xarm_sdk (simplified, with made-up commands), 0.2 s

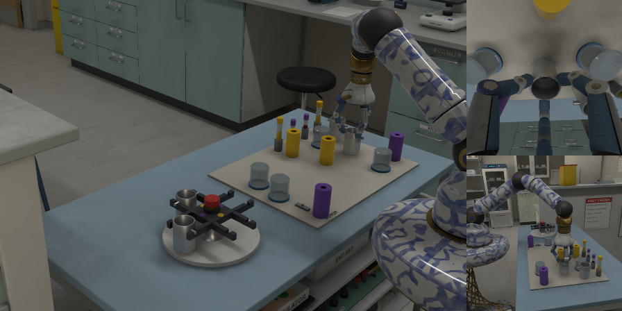R 521 -282 82, 0 0 -100, 84 -54 0, 40, tips 0 -26 145, 25 14 145, -25 15 145. Base. Camera -310 1124 764, 61 -66 -44, -72 -69 3
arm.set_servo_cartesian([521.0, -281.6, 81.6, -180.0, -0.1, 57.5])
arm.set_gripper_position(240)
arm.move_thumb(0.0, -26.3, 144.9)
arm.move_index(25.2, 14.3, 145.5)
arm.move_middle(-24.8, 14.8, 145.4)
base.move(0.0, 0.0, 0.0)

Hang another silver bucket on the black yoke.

arm.set_servo_cartesian([521.0, -278.4, 104.6, -180.0, -0.1, 57.3])
arm.set_gripper_position(152)
arm.move_thumb(0.0, 4.8, 127.4)
arm.move_index(-14.6, -8.5, 115.9)
arm.move_middle(13.9, -8.0, 116.6)
base.move(0.0, -0.1, 0.0)
